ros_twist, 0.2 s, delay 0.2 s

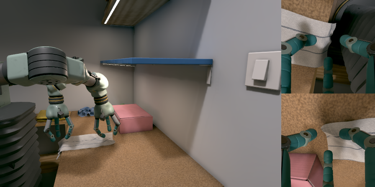R 568 -41 65, 20 9 -98, -81 58 -11, 44, tips 0 -30 147, 26 15 147, -26 15 146. L 351 -34 62, 2 -5 -100, -65 -76 3, 46, tips 0 31 147, 27 -15 147, -27 -15 147. Base. Camera 529 -835 385, 23 96 -17, 97 -23 1

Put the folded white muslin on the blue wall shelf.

right_twist: {linear: {x: -0.054, y: -0.023, z: 0.046}, angular: {x: 0.18, y: -0.11, z: 0.01}}
right_gripper: {position: 0.049}
right_thumb: {thumb_x: 0.000, thumb_y: 0.000, thumb_z: 0.000}
right_index: {index_x: 0.000, index_y: 0.000, index_z: 0.000}
right_middle: {middle_x: 0.000, middle_y: 0.000, middle_z: 0.000}
left_twist: {linear: {x: -0.004, y: -0.010, z: 0.056}, angular: {x: -0.19, y: -0.18, z: 0.00}}
left_gripper: {position: 0.049}
left_thumb: {thumb_x: 0.000, thumb_y: 0.000, thumb_z: 0.000}
left_index: {index_x: 0.000, index_y: 0.000, index_z: 0.000}
left_middle: {middle_x: 0.000, middle_y: 0.000, middle_z: 0.000}
cmd_vel: {linear: {x: 0.000, y: 0.000}, angular: {z: 0.00}}
